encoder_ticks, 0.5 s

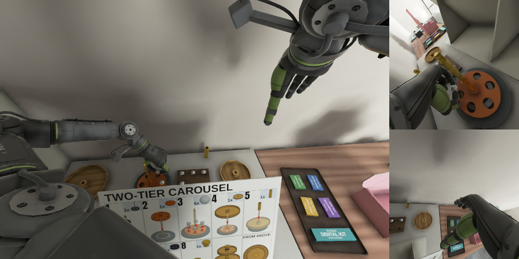R joints 115 14 -76 102 -99 103 -95, 426 23 443, 0 0 -100, 100 0 0, 96, tips 15 -12 123, 21 106 124, 4 106 125, -13 107 122, -28 104 102. L joints 50 85 -82 106 121 -47 -75, 314 337 56, -9 -3 -100, -26 96 -1, 7, tips 17 -31 107, 19 -61 109, 7 -45 63, -10 -42 56, -22 -42 51. Torso joints 465. Base. Camera 94 42 641, 63 34 -70, 48 -88 0
3358,2211,1179,3206,918,3215,968,96,15,-12,123,21,106,124,4,106,125,-13,107,122,-28,104,102,2615,3011,1115,3254,3421,1511,1191,7,17,-31,107,19,-61,109,7,-45,63,-10,-42,56,-22,-42,51,465,0,0,2048

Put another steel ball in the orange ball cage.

3358,2211,1179,3206,918,3215,968,96,15,-12,123,21,106,124,4,106,125,-13,107,122,-28,104,102,2598,3012,1107,3240,3427,1536,1174,0,18,-37,104,20,-53,104,7,-45,63,-10,-42,56,-21,-42,51,465,0,0,2048
